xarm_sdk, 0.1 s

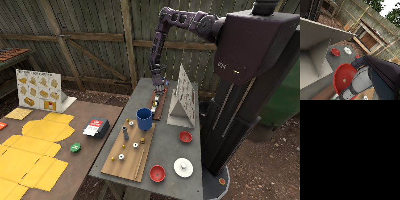R 194 -350 201, -1 11 -99, 35 93 10, 72, tips 13 -7 104, 18 78 105, 3 78 105, -11 72 102, -23 74 91. Base. Camera 628 252 758, -38 -66 -65, -85 52 -3
arm.set_servo_cartesian([194.0, -350.2, 200.8, 174.5, -2.7, 159.5])
arm.set_gripper_position(761)
arm.move_thumb(12.7, -6.9, 104.3)
arm.move_index(17.7, 77.7, 105.1)
arm.move_middle(3.1, 78.0, 105.0)
arm.move_ring(-10.7, 72.2, 101.8)
arm.move_little(-22.7, 74.0, 91.3)
base.move(0.0, 0.0, 0.0)

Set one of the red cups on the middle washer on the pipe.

arm.set_servo_cartesian([167.0, -403.3, 202.8, 179.3, -0.7, 171.6])
arm.set_gripper_position(600)
arm.move_thumb(13.0, 8.0, 107.4)
arm.move_index(17.8, 68.7, 105.6)
arm.move_middle(3.2, 74.2, 104.7)
arm.move_ring(-10.4, 71.6, 101.7)
arm.move_little(-22.6, 74.1, 91.2)
base.move(0.1, 0.2, 0.0)
